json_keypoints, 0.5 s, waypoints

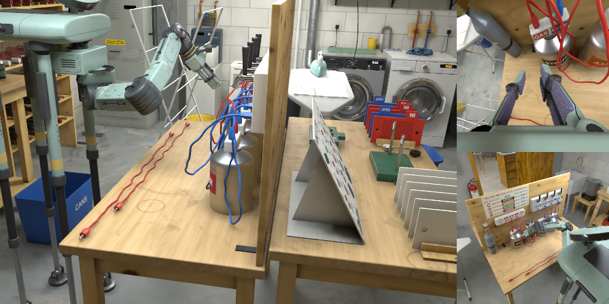R 647 178 1081, 59 33 -74, 8 -93 -35, 27. Base. Camera 1012 -1553 1458, -16 92 -36, 98 18 3
{"arm": {"points": [576.9, 138.0, 1169.7, 645.5, 199.8, 1089.6, 649.4, 155.7, 1072.9]}, "base": [0.0, 0.0, 0.000]}

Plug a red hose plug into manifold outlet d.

{"arm": {"points": [572.4, 40.0, 1157.6, 625.3, 92.0, 1060.4, 597.8, 59.5, 1039.6]}, "base": [-0.1, -0.1, 0.000]}
